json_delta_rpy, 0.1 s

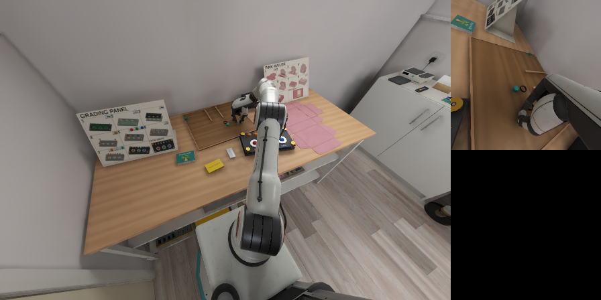R 740 -289 31, -1 1 -100, 68 74 0, 3, tips 21 49 176, 22 84 179, 9 62 95, -14 58 84, -30 58 76. Base. Camera 12 125 732, 57 -25 -78, -40 -92 0

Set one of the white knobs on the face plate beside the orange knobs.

{"arm": {"position": {"x": -4.2, "y": -1.9, "z": 12.7}, "grip": 0.00, "thumb": {"thumb_x": 0.2, "thumb_y": 1.2, "thumb_z": -0.6}, "middle": {"middle_x": 0.1, "middle_y": 1.3, "middle_z": -1.5}, "ring": {"ring_x": -0.9, "ring_y": 1.6, "ring_z": -0.5}, "little": {"little_x": -0.5, "little_y": 0.9, "little_z": -1.0}}}
